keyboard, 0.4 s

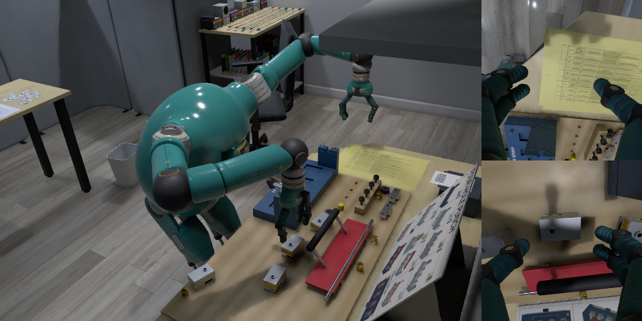R 86 756 884, -1 100 0, 64 0 77, 74, tips 0 -46 146, 12 45 147, -12 45 147. L 383 708 1430, 0 100 -1, 88 0 -48, 75, tips 0 46 145, 12 -46 146, -12 -46 146. Base. Camera 852, -4 52 86, 100 7 0

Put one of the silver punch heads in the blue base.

R> a1 f9 s2 q1
